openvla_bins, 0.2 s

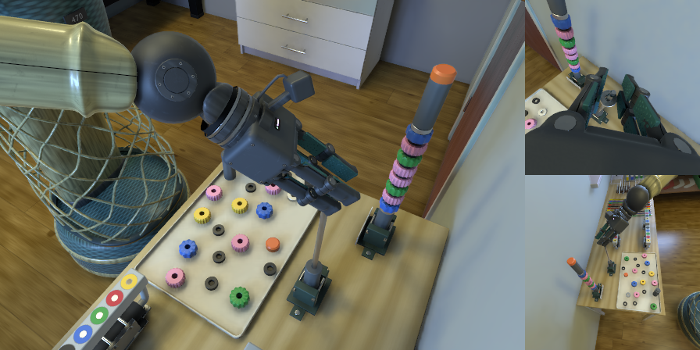R 89 14 452, 77 47 42, -10 75 -66, 27. Camera 663, -2 -66 -75

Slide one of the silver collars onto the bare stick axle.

129 152 156 128 128 128 40
